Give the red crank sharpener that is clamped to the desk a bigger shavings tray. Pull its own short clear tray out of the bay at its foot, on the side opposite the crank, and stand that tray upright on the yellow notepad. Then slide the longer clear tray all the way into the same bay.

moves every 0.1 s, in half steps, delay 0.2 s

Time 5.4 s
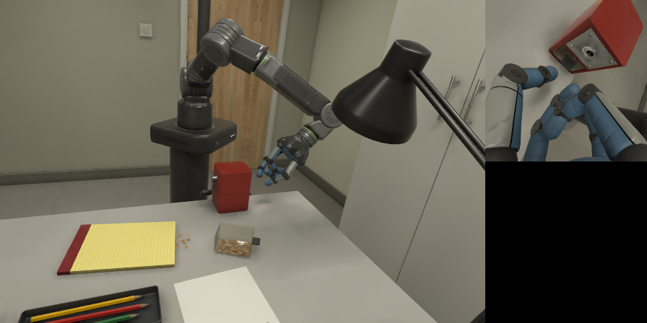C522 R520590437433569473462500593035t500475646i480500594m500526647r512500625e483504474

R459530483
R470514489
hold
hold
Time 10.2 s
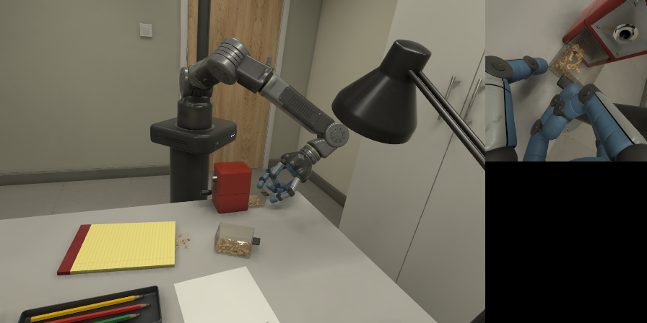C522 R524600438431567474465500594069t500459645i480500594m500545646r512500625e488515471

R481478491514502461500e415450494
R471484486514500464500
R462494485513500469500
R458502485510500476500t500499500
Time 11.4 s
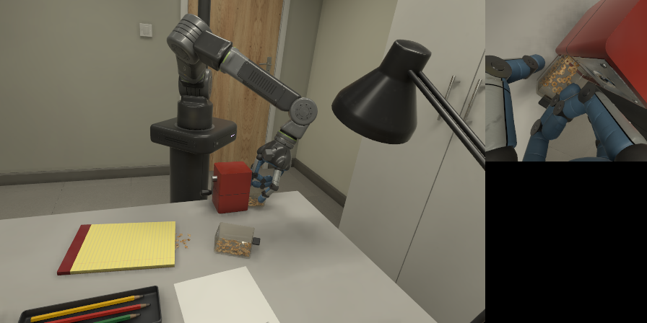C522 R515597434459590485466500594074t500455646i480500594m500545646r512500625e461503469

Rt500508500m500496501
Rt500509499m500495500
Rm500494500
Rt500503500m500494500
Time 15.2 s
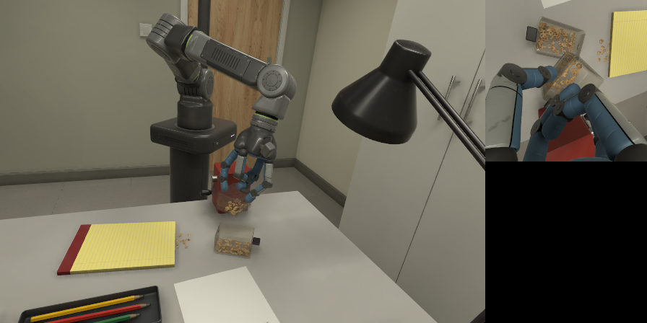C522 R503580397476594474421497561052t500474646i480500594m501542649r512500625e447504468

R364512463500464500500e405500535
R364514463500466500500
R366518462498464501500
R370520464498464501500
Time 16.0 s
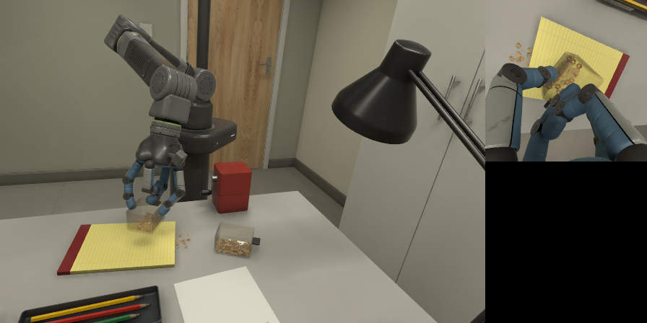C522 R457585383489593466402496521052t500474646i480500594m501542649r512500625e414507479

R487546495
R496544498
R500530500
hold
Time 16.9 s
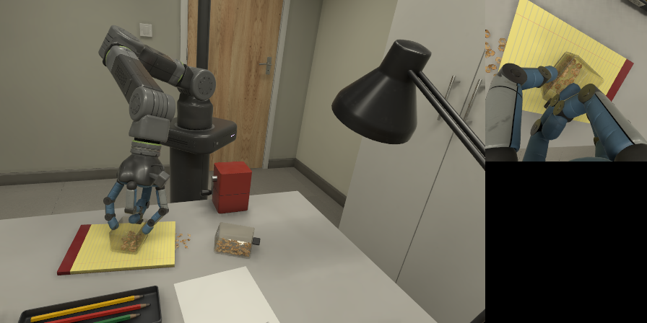C522 R449596380493594465401496512052t500474646i480500594m501542649r512500625e409514479

Rt500492499m500503499
Rt500489501m500500499
Rt500488502
Rm499499499
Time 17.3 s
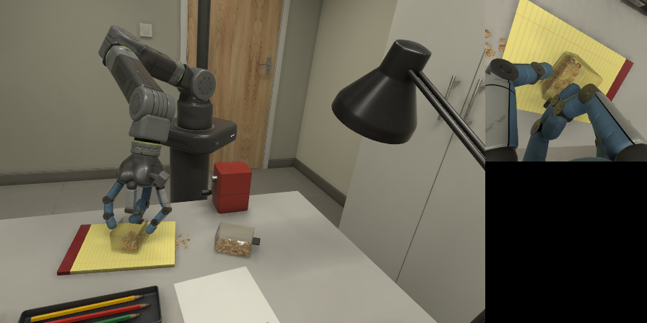C522 R449596380493594465401496512066t500465645i480500594m501546648r512500625e409514479

hold
hold
hold
R500476500
R504452499500502500500e507474507
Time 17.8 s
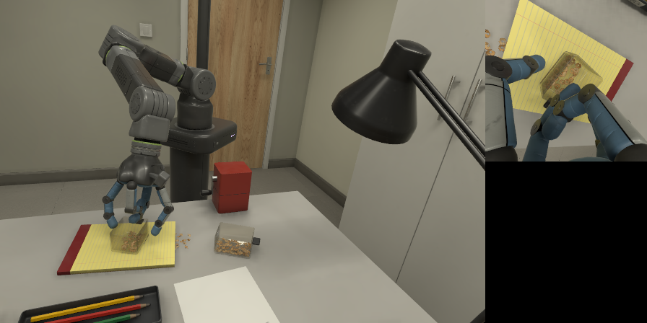C522 R449596380493594465401496512074t500455646i480500594m500545647r512500625e409514479

R520440501499516496500
R543450502503534490500
R563466502502550486500
R574478502503562483500
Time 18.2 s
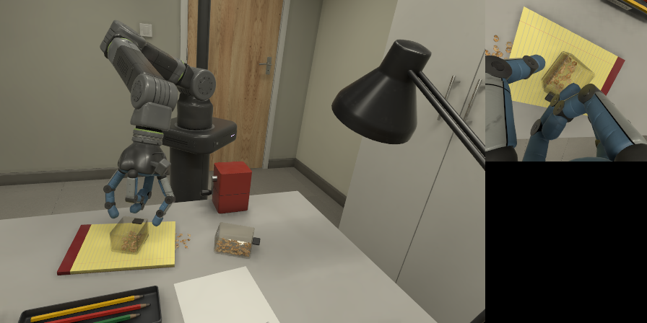C522 R450589380492594466401498517074t500455646i480500594m500545647r512500625e410511480

R579486501503566483500
R580490500502568482500
R579496501501568484500
R580498503500568486500e566498473
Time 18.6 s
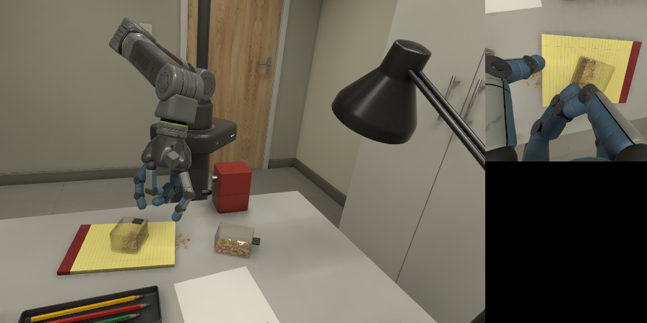C522 R463585380490595471414507551074t500455646i480500594m500545647r512500625e419509475

R580500503501568487500
R582500501498568487500
R580504503499568488500
R580502503499568488500
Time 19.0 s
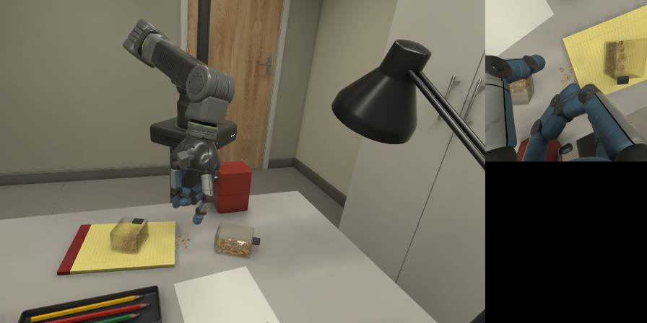C522 R477584381487596476444513582074t500455646i480500594m500545647r512500625e431509470

R582500501499570488500
R582500501498568490500
R580508503497562492500
R576514503498554494500e580524488
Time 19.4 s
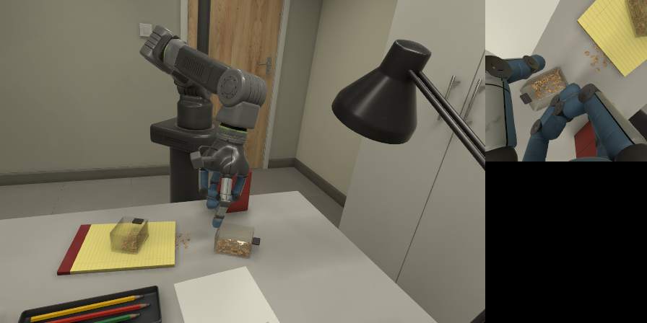C522 R492584382485597482483516597074t500455646i480500594m500545647r512500625e443512465

R566528503499536496500
R553534502499518498500
R531530503
hold
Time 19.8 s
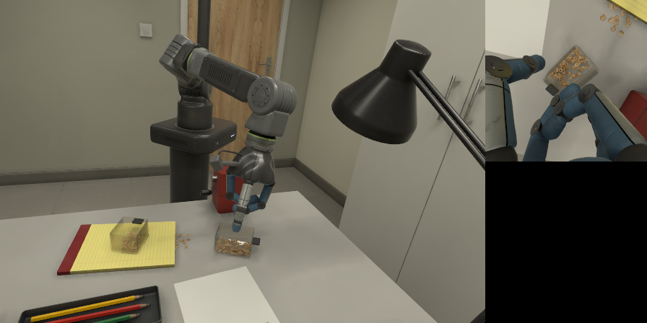C522 R505588382484598485513517598074t500455646i480500594m500545647r512500625e457516463

hold
hold
hold
R497516500
R494534499
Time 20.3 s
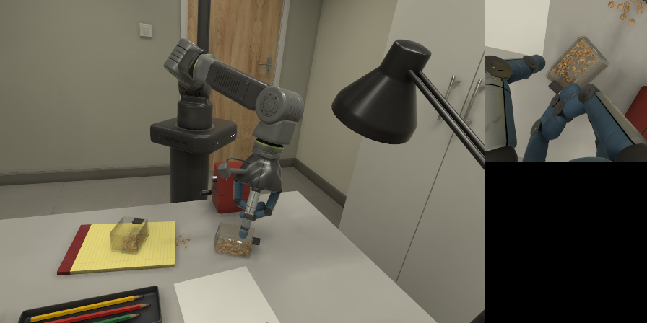C522 R507590383483597485514517597074t500455646i480500594m500545647r512500625e460519462

R493548500
R493548500
R494532499
hold
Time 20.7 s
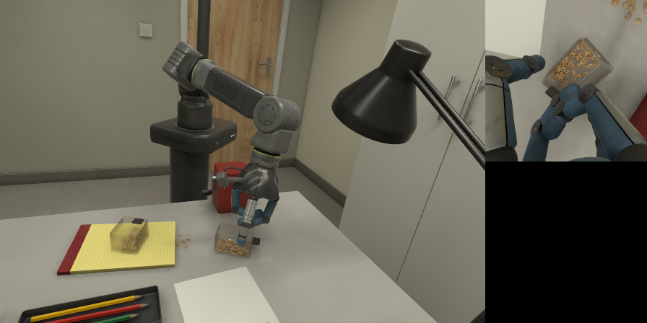C522 R507596383483597485514517597074t500455646i480500594m500545647r512500625e459521462

hold
hold
Rt500508500m500494499
Rt500507501m500495500
Rt500507501m500495501
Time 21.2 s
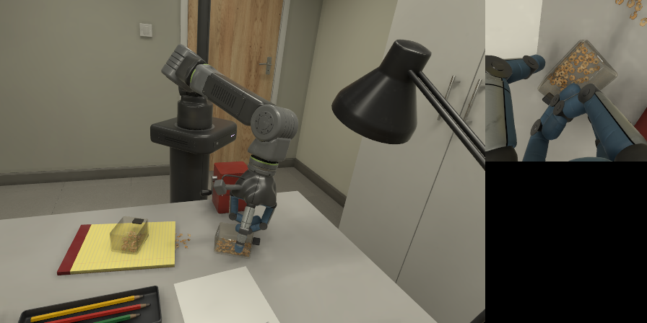C522 R506599382483597485514517597074t500455646i480500594m500545647r512500625e459522461

Rt500508500m500496501
Rt500508499m500495500
Rm500494499
Rt500505499m500494499
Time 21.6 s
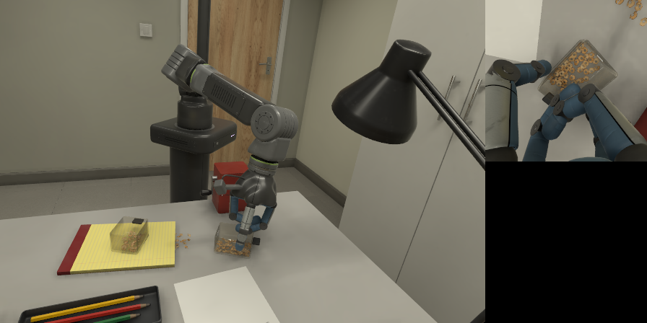C522 R506599382483597485514517597057t500466647i480500594m500539648r512500625e459522461

Rt500508498
Rt500510498
Rt500511497
Rt500511497
Rt500511496m500492499
hold
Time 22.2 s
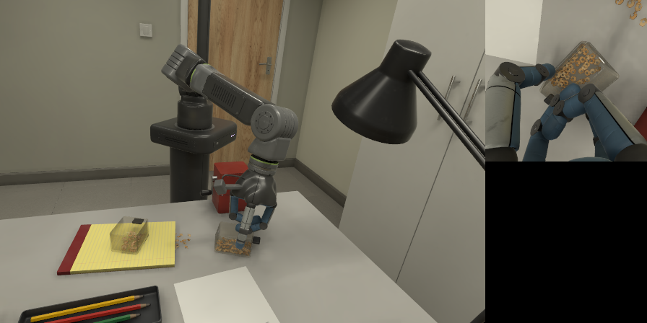C522 R506599382483597485514517597053t500471647i480500594m500540648r512500625e459522461

R500500500
R500484500
R500468500
R500454500499500498500
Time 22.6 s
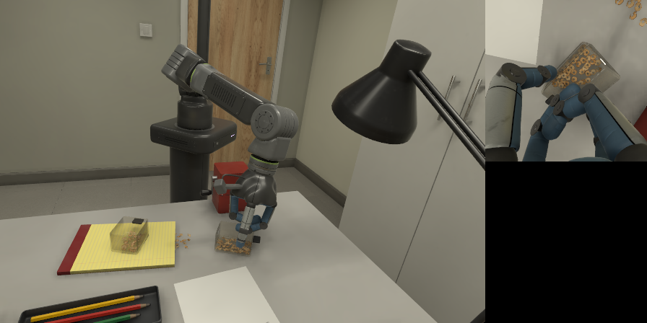C522 R506599382483597485514517597052t500473646i480500594m500542648r512500625e459522461

R500454500
R500468500
hold
hold
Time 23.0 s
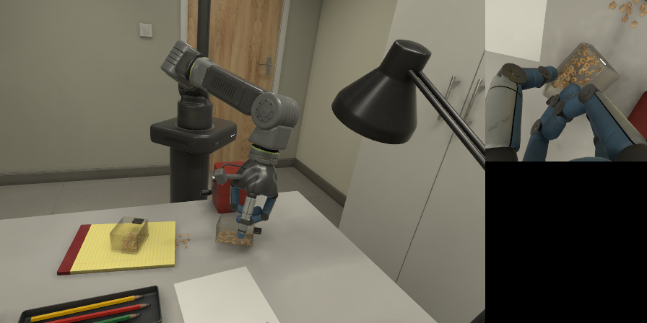C522 R506592382484598485514517597052t500475646i480500594m500543649r512500625e458520462

hold
R514496517501494502500e503486505
R530494535503488500500e500476507
R554490560503478500500
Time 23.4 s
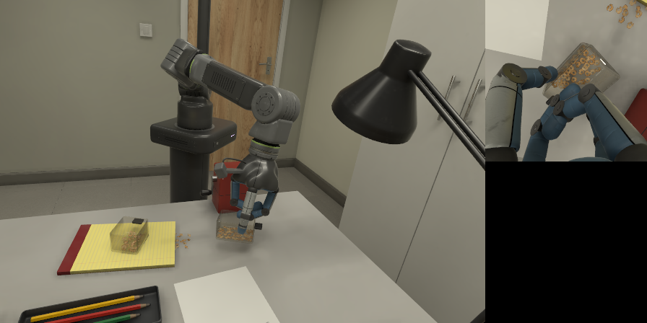C522 R506591382484598485514517597052t500475646i480500594m500543649r512500625e458519462

R567488575503472500500
R579490589504466502500
R579492596504466502500
R576496601504464502500e508468514
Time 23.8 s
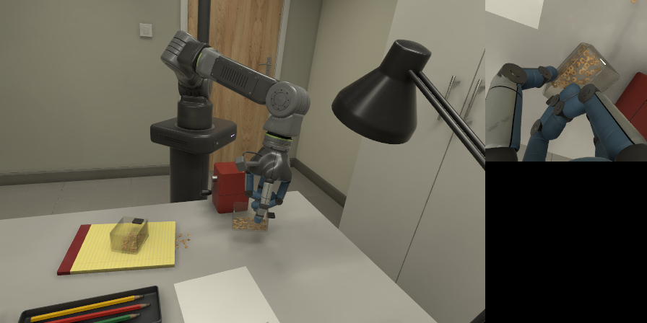C522 R514589391485598484503516599052t500475646i480500594m500543649r512500625e458514464

R569500605504464502500e508468514
R558504611504464502500e501468516
R546508614504464502500
R525512619504464502500
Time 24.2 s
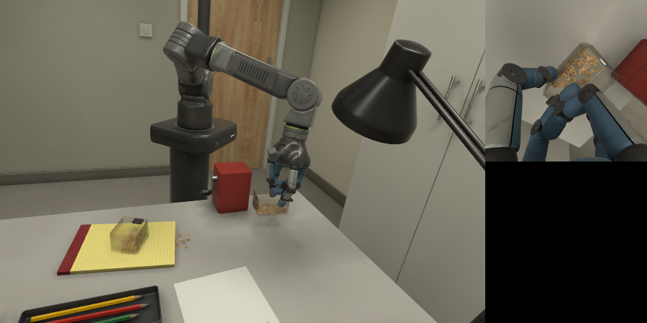C522 R529588411487598483479514597052t500475646i480500594m500543649r512500625e459509466

R507514617504466502500
R488518601502472503500
R476524578502480503500
R470530541501488502500
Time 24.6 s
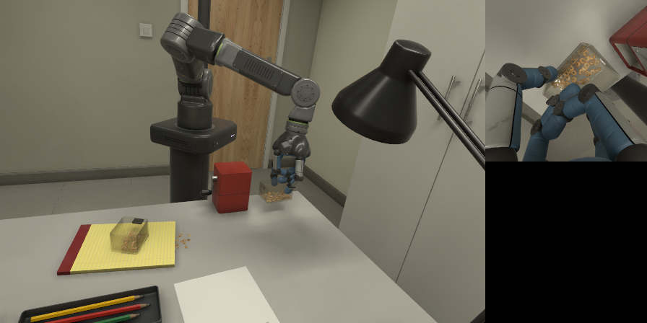C522 R533590432490598482458512590052t500475646i480500594m500543649r512500625e456503469

R469532512
R478524496
hold
hold
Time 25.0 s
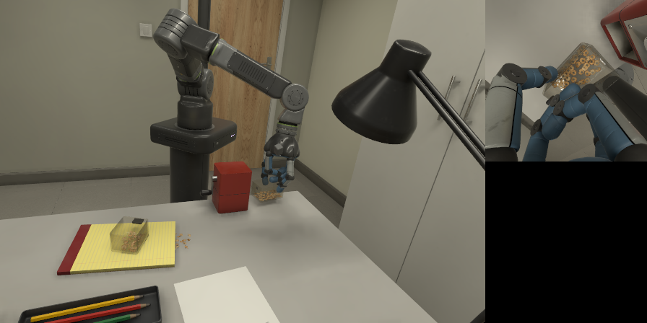C522 R528596439490598482452511587052t500475646i480500594m500543649r512500625e451501470

R500500500
hold
R499500498
R488500496
R474502491
R469502490
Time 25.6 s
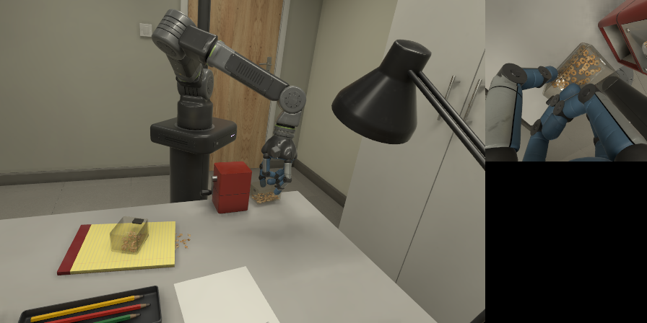C522 R527596439490598482452511587052t500475646i480500594m500543649r512500625e450502470

R471500491
R480500497
R487500502
R492500506
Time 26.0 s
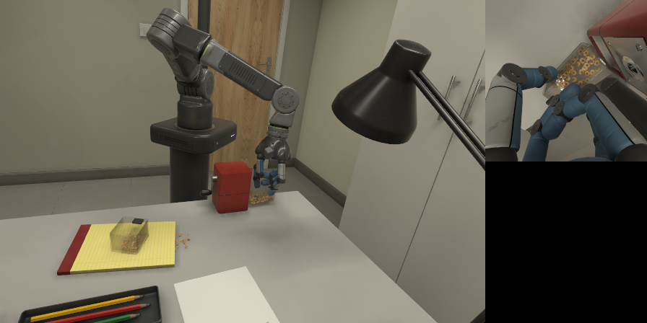C522 R522597437490598482452511587052t500475646i480500594m500543649r512500625e447501470

R493498507
R494498502499504498500
R496500498500508500500
R495500493500510500500
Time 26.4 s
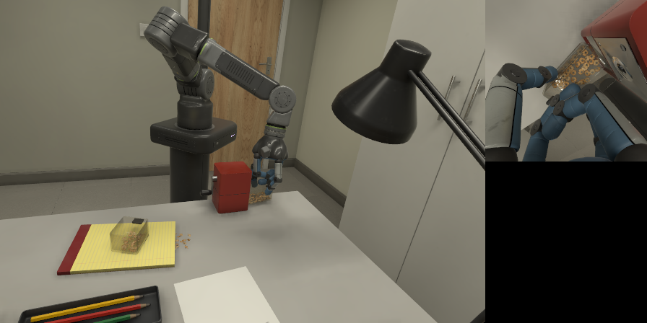C522 R520597438490598482452511587052t500475646i480500594m500543649r512500625e445500471

R494502492500512500500
R492500489500514500500
R488500486498516501500
R484500484500518503500
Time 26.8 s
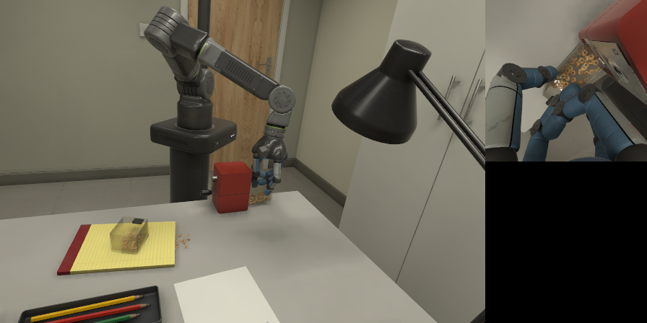C522 R520597437490598482457512589052t500474646i480500594m500542649r512500625e445500471

R484500484500516500500
R489500488500512500500
hold
hold
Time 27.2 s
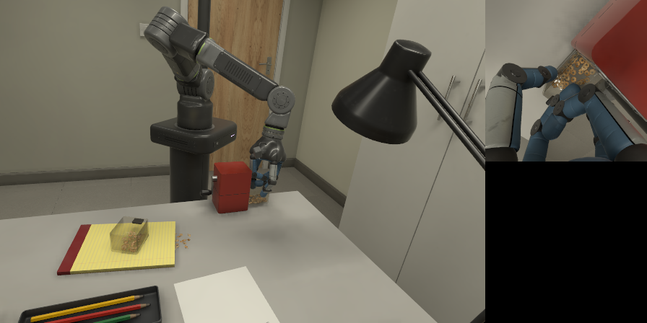C522 R517597434488598483466512593052t500474646i480500594m500542649r512500625e445500471

hold
hold
Rt500493500m500503499
Rt500495499m501503499
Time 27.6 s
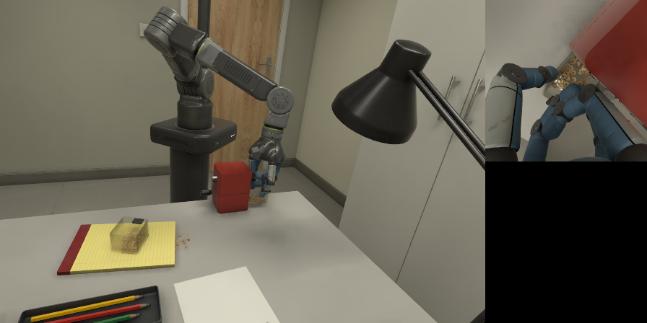C522 R517597433487598483467512594052t500474646i480500594m500543649r512500625e445500471

Rt500495498m501503499
Rt500493499m500503498
Rt500489501
Rt500488502m500500499
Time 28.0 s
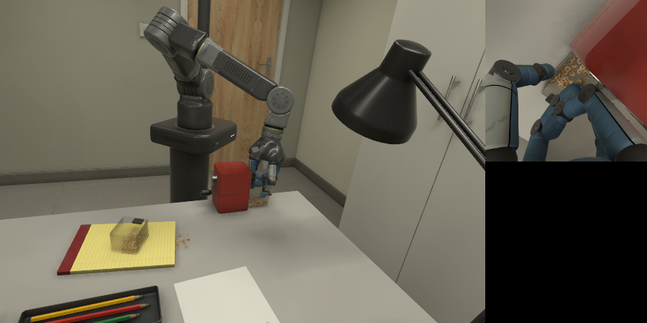C522 R517597433487598483467512594061t500469644i480500594m500545648r512500625e445500471

Rt500491502m500499500
hold
hold
hold
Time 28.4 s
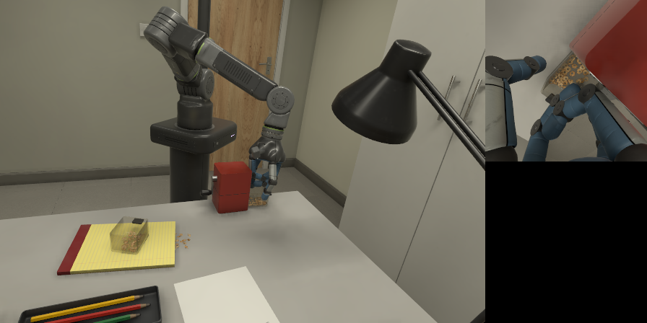C522 R517597433487598483467512594073t500457646i480500594m500546647r512500625e445500471

R511502505500500514500
R522502511501500529500
R537500518501500543500
R539500521498500550500
R543508523495500555500
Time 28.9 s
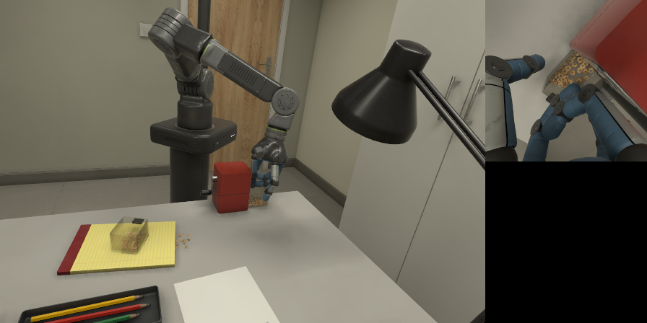C522 R519597434480597483467509594074t500455647i480500594m500545647r512500625e450501470

R544516521490500556500
R539520517487500548500
R531520513489500537500
R517514507492500523500
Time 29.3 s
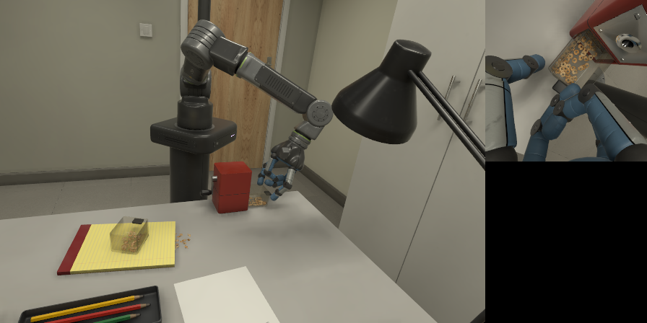C522 R525598438451585481465501594074t500455647i480500594m500545647r512500625e473508469

Re530510508
hold
hold
hold
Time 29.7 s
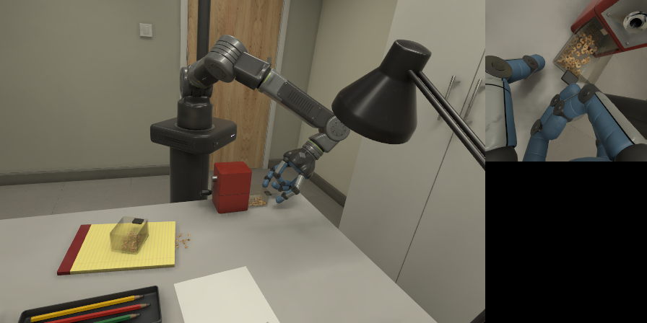C522 R528600439437574477465500594074t500455647i480500594m500545647r512500625e487514470

Rt500511500m500490500
Rt500518500m500490501
Rt500518500m500490501
Rt500512499m500489500
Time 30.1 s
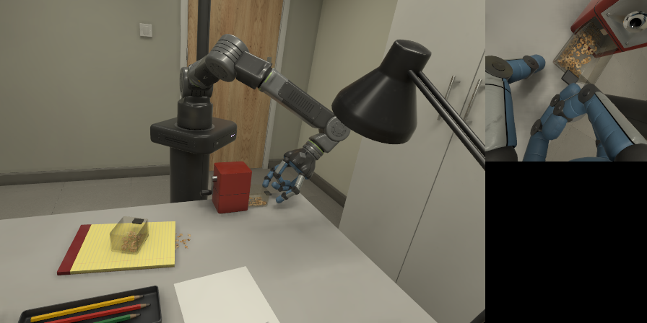C522 R528600439437574477465500594070t500457647i480500594m500543647r512500625e487514471

Rt500506500m500488499
Rm500490499
hold
hold
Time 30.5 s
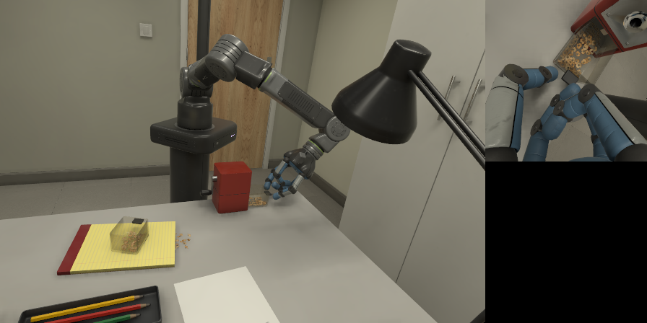C522 R528600439437574477465500594038t500476646i480500594m500530647r512500625e487514471

hold
R487500495
R470500489500502500500
R460498484
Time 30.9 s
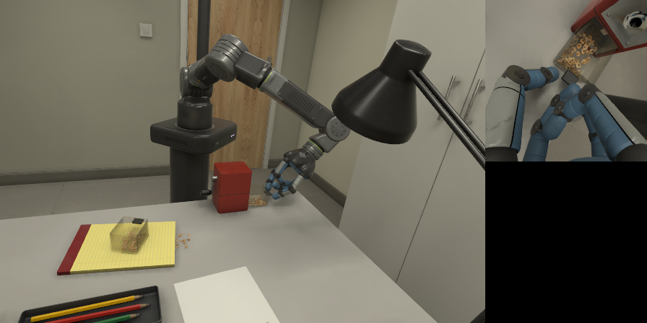C522 R528600439437574477465500594031t500477647i480500594m500524647r512500625e487514471

R458496485
R458496485
R458496485
R461498486
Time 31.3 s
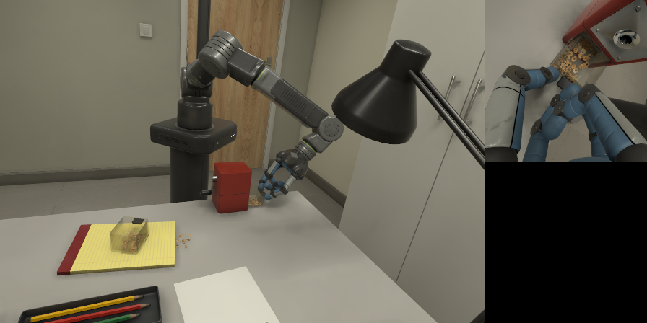C522 R522600437437574477466500594031t500477647i480500594m500524647r512500625e482512470

R468498489
R474498491
R480500492
hold
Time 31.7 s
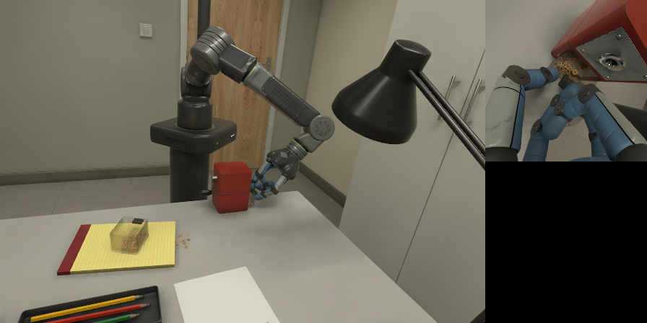C522 R515599435437574477466500594031t500477647i480500594m500524647r512500625e477509469

hold
R496500498500500500500t500500499
hold
Rt500501498
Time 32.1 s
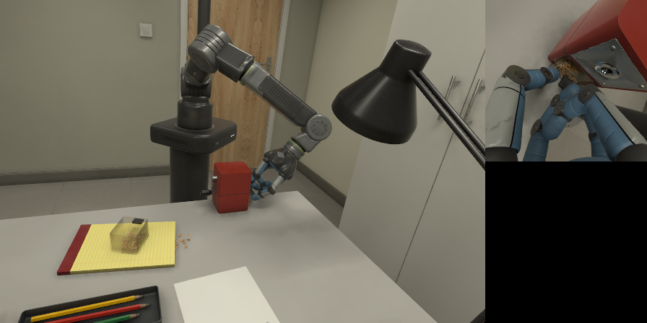C522 R514599434437574477466500594031t500477647i480500594m500524647r512500625e475509469

R500498500t500498501i512500528m501501500r482500514
R519486506500500497500t500491501i543500549m501508500r464500520
R540468516501500494500t500483502i554500548m501515500r461500519
R557446521502498482500t500479500i543500527m501518500r457500510e501466519
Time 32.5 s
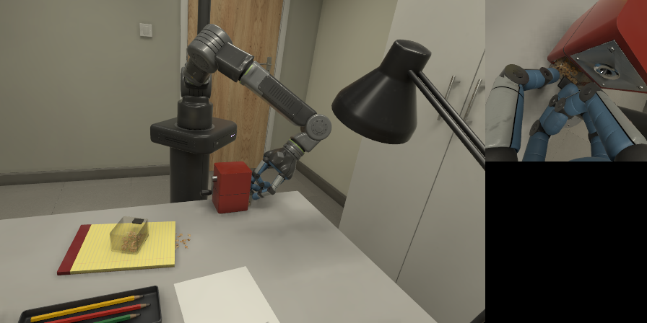C522 R513599434437574477466500594032t500477646i483500606m499524646r503500633e475508469

R558428523501498467500t500483500i538500510m500518500r468500504
R545412519499496450500t500485500i529500503m500517500r475500501
R533408516498494438500t500486500i526500502m500517500r481500500
R524406513496492432500t500484500i522500501m500518500r482500500
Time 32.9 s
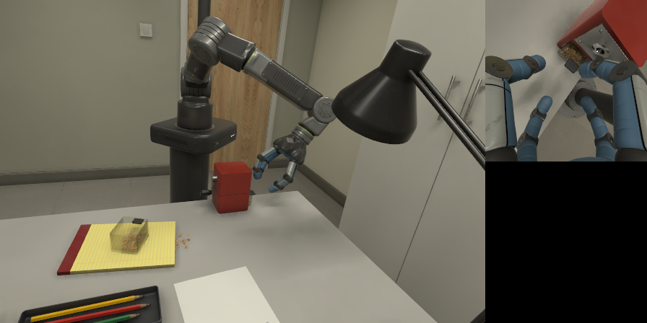C522 R523589437448582477465504594074t500454647i537500646m500544647r457500647e475504471

R524406513497492429500t500483500i520500500m500519500r481500500
R522408514498492431500t500482500i519500500m500519500r481500500
R521414512497492433500t500484499i519500499m500519499r482500499
R517428510498494445500t500485500i518500499m500517499r483500499
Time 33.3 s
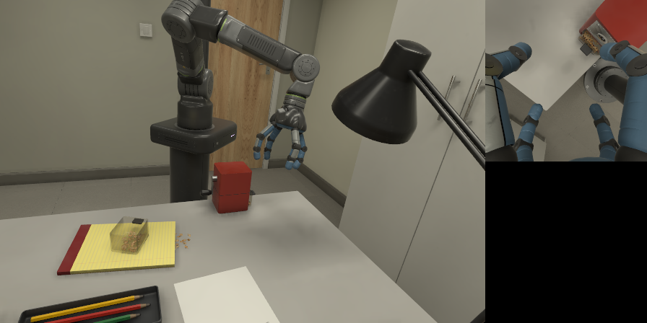C522 R529573440487596474466520592116t500434647i565500647m500565647r434500647e455490478

R513446505499496457500
R508468504t500493500m500506500
Ri501500500
R500498500500498497500
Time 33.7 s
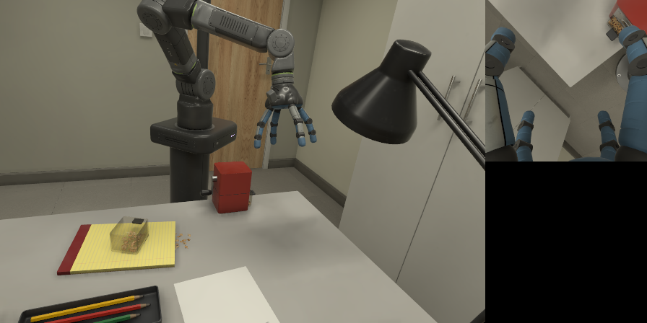C522 R533561442519594473471532590150t500416647i586500646m500585646r415500646e436486485

hold
Rt500501500
R501500502500500500500
hold
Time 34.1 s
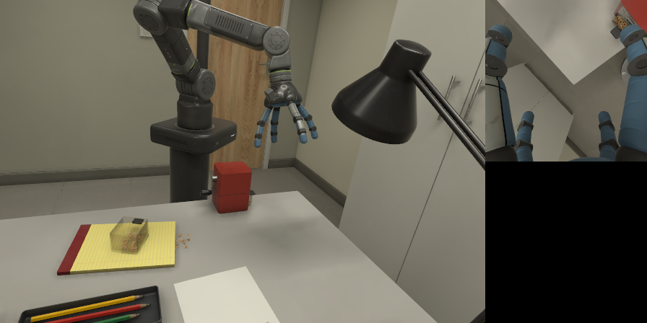C522 R533560442521594473471532590150t500413647i586500646m500586647r414500646e433486485

hold
hold
hold
hold
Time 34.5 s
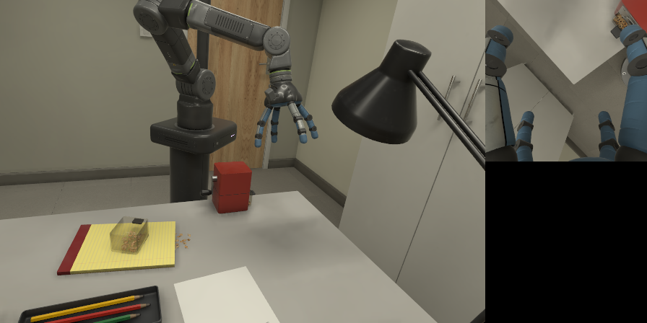C522 R533560442521594473471532590150t500414647i586500646m500586647r414500646e433486485

hold
hold
hold
hold
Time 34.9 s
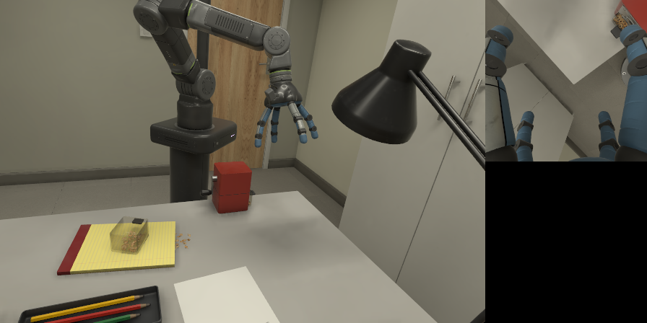C522 R533560442521594473471532590150t500414647i586500646m500586647r414500646e433486485

done
